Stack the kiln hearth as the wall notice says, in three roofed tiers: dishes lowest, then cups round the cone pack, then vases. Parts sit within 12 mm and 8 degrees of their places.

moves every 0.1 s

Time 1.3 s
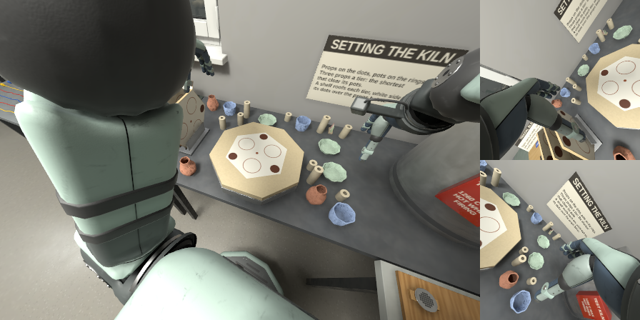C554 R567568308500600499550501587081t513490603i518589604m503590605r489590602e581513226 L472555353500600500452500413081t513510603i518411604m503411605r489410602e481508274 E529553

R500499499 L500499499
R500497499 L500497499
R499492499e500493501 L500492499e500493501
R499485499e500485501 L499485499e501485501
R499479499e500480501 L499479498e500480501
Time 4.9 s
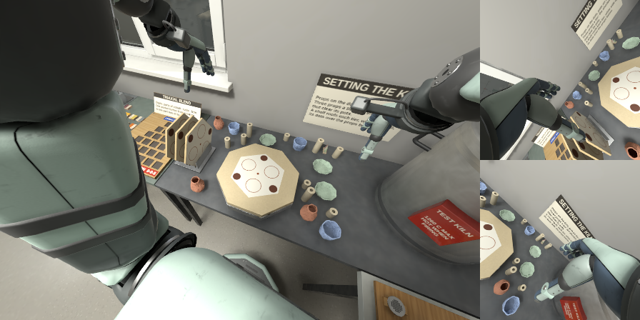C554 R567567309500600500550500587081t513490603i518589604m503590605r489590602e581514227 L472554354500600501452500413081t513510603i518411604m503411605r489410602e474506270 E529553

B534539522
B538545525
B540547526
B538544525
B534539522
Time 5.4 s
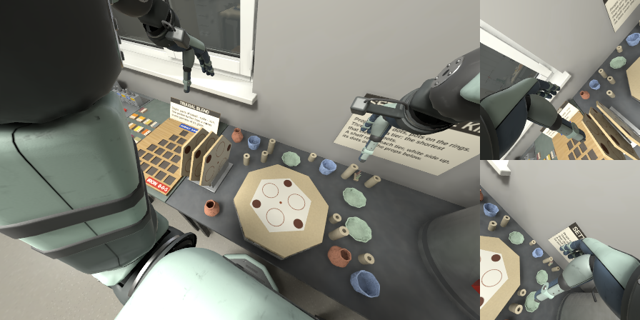C555 R567568308500600499550501587081t513490603i518589604m503590605r489590602e583513221 L472556353500600499452500413081t513510603i518411604m503411605r489410602e476505264 E529553

B528532518
B520523513
B510512507
hold
hold
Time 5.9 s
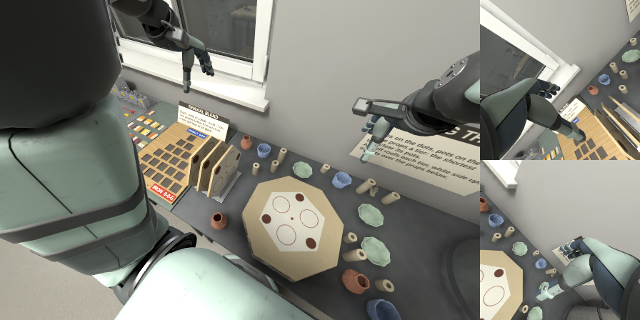C555 R568568307500600499550501587081t513490603i518589604m503590605r489590602e582513224 L472555352500600500452500413081t513510603i518411604m503411605r489410602e475505266 E529553

L502497495
hold
hold
hold
hold
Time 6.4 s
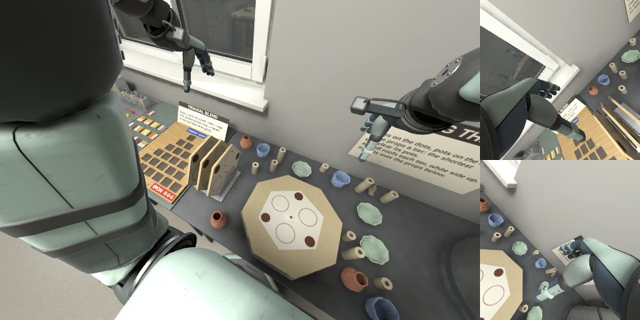C555 R567568308500600499550501587081t513490603i518589604m503590605r489590602e581513226 L472555353500600499452500413081t513510603i518411604m503411605r489410602e474505268 E529553

hold
hold
hold
E490499
E465495
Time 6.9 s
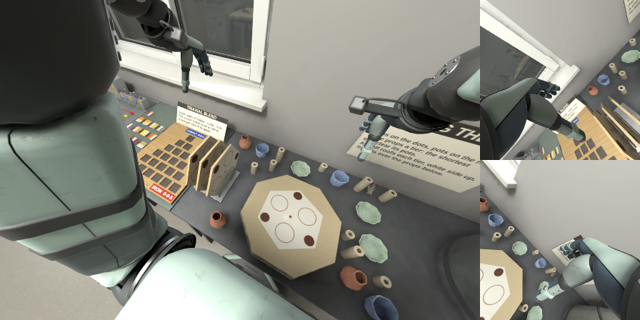C554 R566568309500600499548501588081t513490603i518589604m503590605r489590602e581513228 L470555353500600500453500412081t513510603i518411604m503411605r489410602e473505268 E528553

E432491
E405487
E394486
E404487
E433491
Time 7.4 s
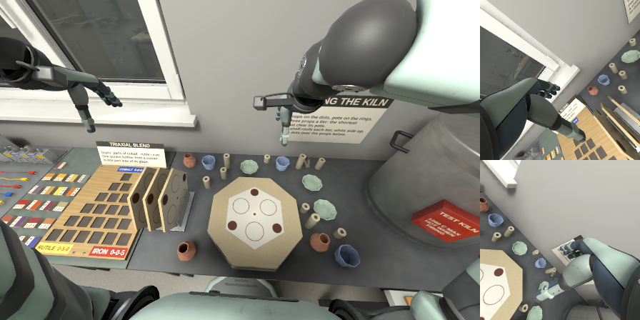C551 R522569331500600499502501600081t513490603i518589604m503590605r489590602e573515266 L417556325500600500499500400081t513510603i518411604m503411605r489410602e459507252 E501549

hold
hold
hold
hold
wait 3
Lt500502499i500498499
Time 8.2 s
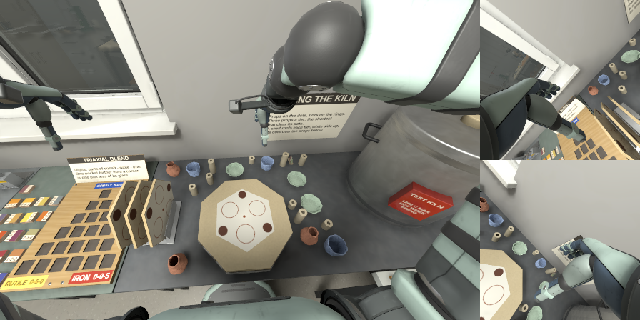C550 R514569332500600499494501600081t513490603i518589604m503590605r489590602e570515272 L409557318500600500507500400081t513510603i518411604m503411605r489410602e457507248 E496549

Lt500507497i500491496m500495498r500498499
Lt498514493i500484491m500487493r500492496
Lt500517488i500483488m500485490r500486491
Lt498514489i500487489m500485489r500485490
Lt500507493i500492492m500490491
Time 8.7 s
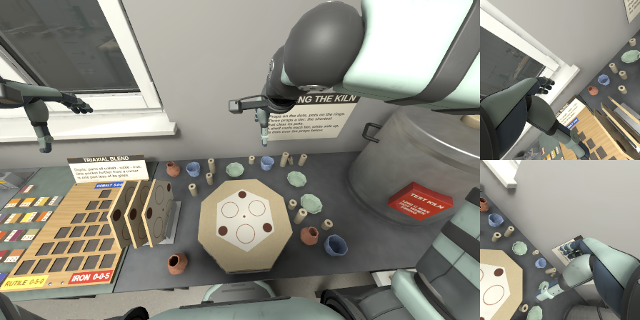C550 R514569332500600499494501600081t513490603i518589604m503590605r489590602e570515272 L409557318500600500507500400081t511529592i518393593m503393594r489395593e457507248 E496549

Lt501504496m500494495r500493494
Lr500495496
hold
Rt500498500i500502499m500501500
Rt500493497i500509496m500505498r500503499
Rt500486492i500517490m500513493r500509495
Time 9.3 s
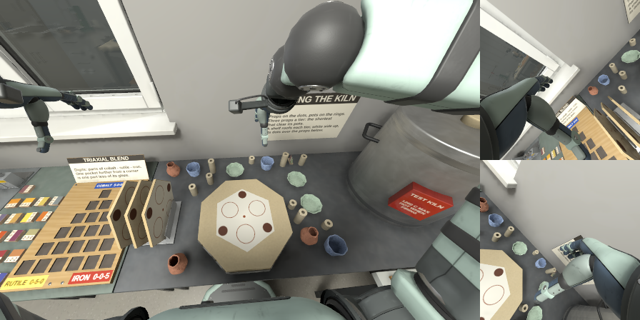C550 R514569332500600499494501600081t512487602i518590604m503591605r489591602e570515272 L409557318500600500507500400081t513531589i518390590m503390591r489389588e457507248 E496549

Rt499483488i500517488m500516489r500513492
Rt500486489i500514489m500515489r500517487
Ri500508492m500510492
Rt500497496i500504495r500508493
Rt500499498i500501498m500502498
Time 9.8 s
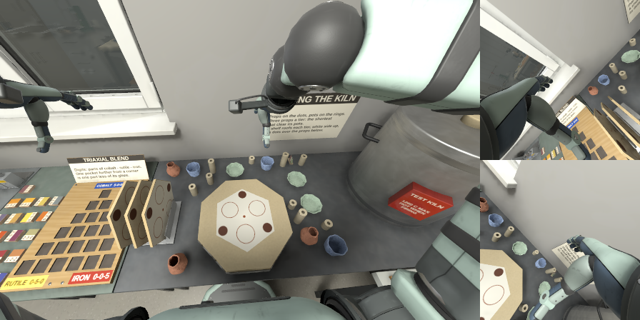C550 R514569332500600499494501600081t512470590i518610590m503610592r489610588e570515272 L409557318500600500507500400081t513531589i518390590m503390591r489389588e457507248 E496549

Rt501500500i500498501m500498501r500500501 Lt500499500i500501501m500501500r500502501
R508505496500497500500t500503503i500495504m500494504r500496504 L505506503500500499500t500496504i500505504m500504504r500505504
R519512493500493500500t500507506i500492507m500491507r500492507 L512516510500499498500t500493506i500508506m500507506r500508506
R531524490500489500500t500510508i500490508m500490508r500490508 L522528519501498497500t500490508i500510508m500510508r500510508
R540537487500485500500t500509507i500489508m500489508r500489507 L530538525501497497500t500491507i500511508m500511508r500511508
